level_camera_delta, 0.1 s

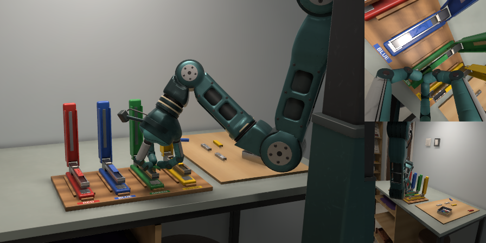R -59 411 1148, -16 93 32, 62 -15 77, 7, tips 0 -16 136, 4 2 135, -14 8 136. Base. Camera 473, 1 25 97, 100 -3 0

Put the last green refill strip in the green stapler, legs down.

R500504500500500500498t500501499i500500500m501499499 B500500500
